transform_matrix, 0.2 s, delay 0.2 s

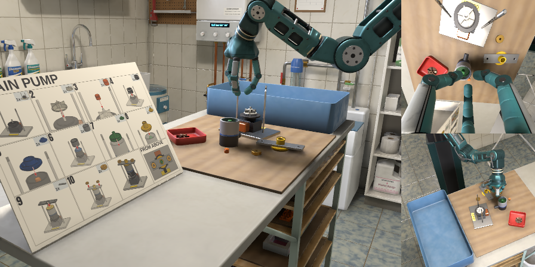R 506 282 173, 0 -1 -100, -98 18 0, 24, tips 0 -21 152, 17 10 152, -17 10 152. Base. Camera -196 1160 371, 67 -68 -29, -71 -70 2
matrix: -0.182 -0.983 -0.001 0.506 -0.983 0.182 -0.008 0.282 0.008 0.000 -1.000 0.173; gripper: 0.024; thumb: 0.000 -0.021 0.152; index: 0.017 0.010 0.152; middle: -0.017 0.010 0.152
base: 0.000 0.000 0.000

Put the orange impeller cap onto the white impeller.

matrix: 0.000 -1.000 -0.002 0.477 -1.000 0.000 0.005 0.358 -0.005 0.002 -1.000 0.114; gripper: 0.026; thumb: 0.000 -0.022 0.152; index: 0.019 0.011 0.152; middle: -0.019 0.011 0.153
